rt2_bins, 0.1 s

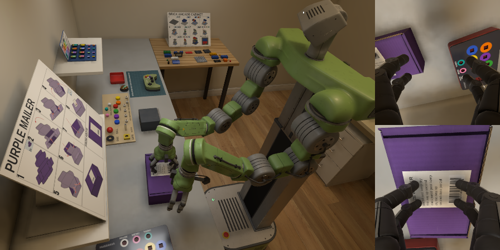R 548 -24 869, 3 -1 -100, -100 6 -3, 59, tips 19 -38 147, 18 38 146, -18 38 146, -18 -37 146. L 540 187 971, 17 -1 -98, 31 95 5, 95, tips 18 55 147, 18 -55 147, -18 -55 147, -18 55 147. Base. Camera 697 627 1767, -25 -69 -68, -96 25 11

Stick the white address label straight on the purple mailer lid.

0 127 128 127 128 128 128 133 128 128 128 128 128 128 128 128 128 128 128 128 128 128 128 128 128 128 63 128 128 128 128 128 128 128 128 128 128 128 128 128 128 128
